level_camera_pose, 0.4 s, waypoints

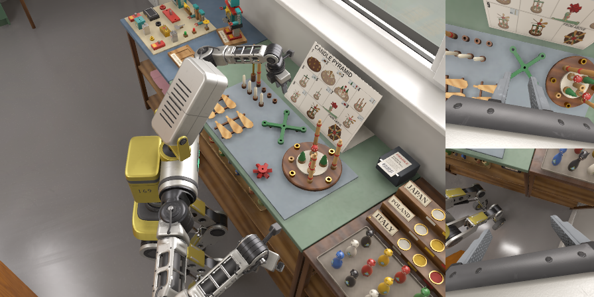R 70 1218 548, 16 94 30, 87 0 -49, 110. L 197 1266 1327, 23 97 13, 51 0 -86, 34. Base. Camera 1508, -3 78 62, 100 4 0
R518805387516594530587500451110 L549816582523597513551500414034 B500500500

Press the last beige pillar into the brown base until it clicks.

L538817618518597518571500430034
